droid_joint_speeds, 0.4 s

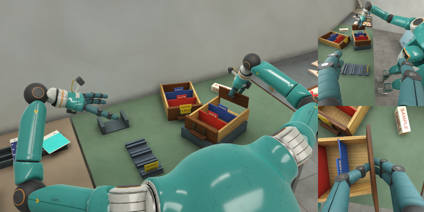R joints 52 72 -20 86 -109 86 -91, 567 -456 153, 37 0 -93, 29 -95 12, 1, tips 0 -8 143, 12 9 147, -12 9 147. L joints 61 57 -4 95 -56 92 -123, 448 170 362, -7 -89 -45, -99 2 12, 126, tips 0 75 145, 12 -74 147, -12 -74 147. Torso joints 466. Base. Camera -421 349 970, 75 -32 -57, -41 -91 -3

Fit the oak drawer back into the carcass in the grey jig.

[-0.04, 0.00, 0.02, 0.02, -0.02, -0.06, 0.01, 1.00, 0.000, 0.000, 0.000, 0.000, 0.000, 0.000, 0.000, 0.000, 0.000, 0.00, 0.00, 0.00, 0.00, 0.00, 0.00, 0.00, 0.00, 0.000, 0.000, 0.000, 0.000, 0.000, 0.000, 0.000, 0.000, 0.000, 0.000, 0.000, 0.000, 0.000]
